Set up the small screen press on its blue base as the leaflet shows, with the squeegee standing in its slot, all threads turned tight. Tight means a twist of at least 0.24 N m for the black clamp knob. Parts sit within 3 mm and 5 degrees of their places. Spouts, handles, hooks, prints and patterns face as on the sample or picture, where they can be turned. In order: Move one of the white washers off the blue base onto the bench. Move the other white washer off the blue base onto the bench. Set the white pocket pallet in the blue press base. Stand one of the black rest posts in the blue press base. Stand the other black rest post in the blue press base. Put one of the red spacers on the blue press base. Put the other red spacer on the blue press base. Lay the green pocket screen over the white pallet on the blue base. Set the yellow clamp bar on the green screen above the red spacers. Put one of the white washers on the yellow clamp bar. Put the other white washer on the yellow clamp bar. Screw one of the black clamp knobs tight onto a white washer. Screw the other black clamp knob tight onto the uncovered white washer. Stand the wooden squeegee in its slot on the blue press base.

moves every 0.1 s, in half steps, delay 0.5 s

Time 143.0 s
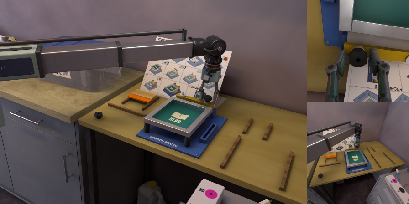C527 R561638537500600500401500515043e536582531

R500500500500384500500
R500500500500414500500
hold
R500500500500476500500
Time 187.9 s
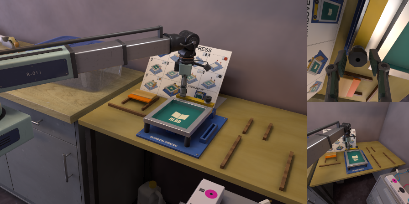C527 R535637551499600500486500401031e513582540

R500500500500550500500
R500500500500586500500
R500500500500614500500
R500500500498632501500
R500500500498640501500
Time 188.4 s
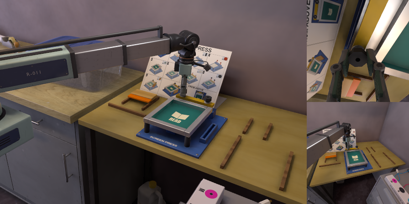C527 R535637551499600500485500401031e513582540

R500500500498642501500
R500500500498644501500
R500500500498644501500
R500500500498644501500
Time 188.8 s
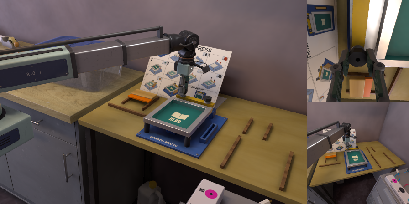C527 R535637551500600501443500418031e513582539

R500500500499644503500
R500500500499644503500
R500500500499646503500
R500500500501646502500
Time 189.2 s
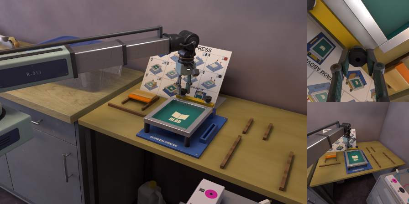C527 R535637551500600500404500471031e513582540

R498500501501646502500
R498500501501644502500
R498500501501644502500
R498500501501644502500
